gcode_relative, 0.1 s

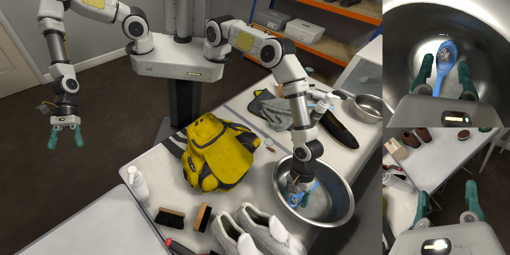R 568 -272 178, 82 22 -53, 26 -97 0, 72. L 564 504 30, 39 11 -91, -70 -62 -37, 48. Camera 879 167 703, -65 -8 -76, -14 99 2

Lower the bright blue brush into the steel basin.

T1 G91 G1 X0.0 Y0.0 Z0.0 A0.0 B0.0 C0.0 S72.0
T2 G91 G1 X-2.2 Y-0.9 Z6.5 A0.0 B0.0 C0.0 S48.1
